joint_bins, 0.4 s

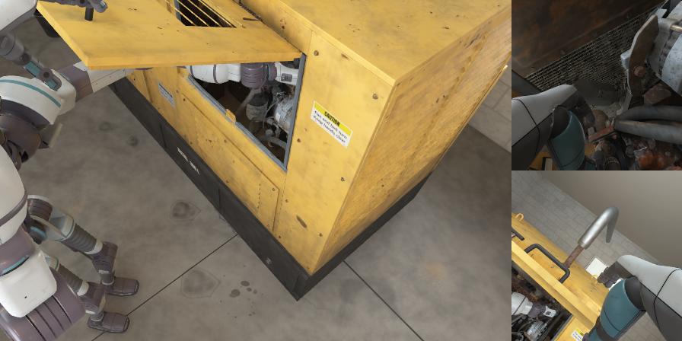R joints 127 28 -23 93 91 -95 20, 442 -76 1862, 40 46 -79, 40 69 60, 119, tips 21 -14 152, 30 130 154, 6 130 155. L joints 80 63 -65 82 -2 -33 -2, 918 642 1257, 59 80 -10, -80 59 -7, 36, tips 18 -20 143, 22 -99 145, 8 -54 93. Torso joints 543. Camera 771 -578 2274, -2 57 -82, 100 9 4

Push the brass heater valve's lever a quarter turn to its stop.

129 126 127 127 127 128 128 255 128 128 128 128 128 128 128 128 128 124 134 130 147 128 115 130 66 136 136 133 128 128 128 128 128 128 127
